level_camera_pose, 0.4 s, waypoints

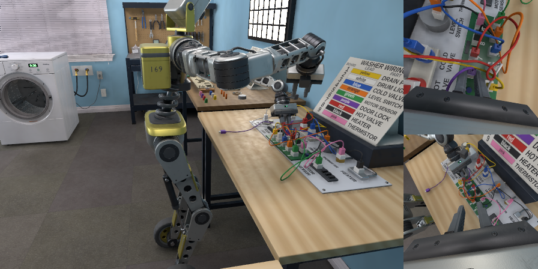R 349 246 971, 13 81 57, 97 0 -22, 28. L 386 469 1169, 10 82 -56, -98 0 -18, 17. Base. Camera 515, 0 39 92, 100 0 0
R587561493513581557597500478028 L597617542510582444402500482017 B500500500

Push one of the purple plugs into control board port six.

R587562493 L597617542510582444402500482028
